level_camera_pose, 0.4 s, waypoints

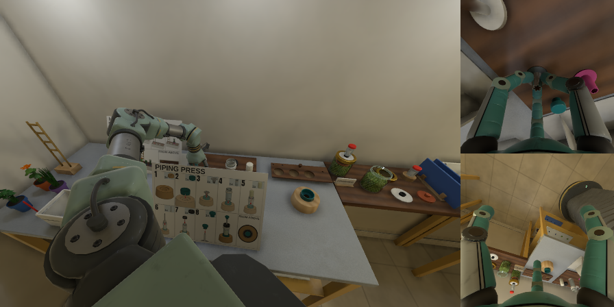R 612 328 -96, 0 100 0, -98 0 21, 142, tips 0 -82 147, 71 41 147, -71 41 147. L -172 638 609, 1 100 0, 100 -1 -10, 15, tips 0 15 146, 13 -8 146, -14 -8 146. Base. Head 44 40. Camera 673, 0 65 76, 100 0 0
R653582226500600500402500521142t500500500i500500500m500500500 L457659402501600500600499490015t500500500i500500500m500500500 B500500500 E500500

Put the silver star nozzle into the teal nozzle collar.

R652582228499600502402498520132t500510500i491495500m509495500 L458656402501600500600499490000t500494497i491505495m509505496
